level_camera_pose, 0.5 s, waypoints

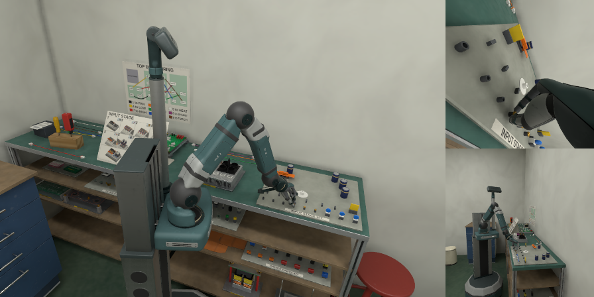R 373 836 1093, 47 86 -20, 50 -7 86, 0, tips 15 36 125, 16 58 126, 7 43 74. Base. Camera 867, 2 45 89, 100 -4 0
R593709523547586480550493586000t500500500i500500500m500500500 B500500500

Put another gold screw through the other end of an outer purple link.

R593702523547586480550493586000t500503499i500498499m500500497
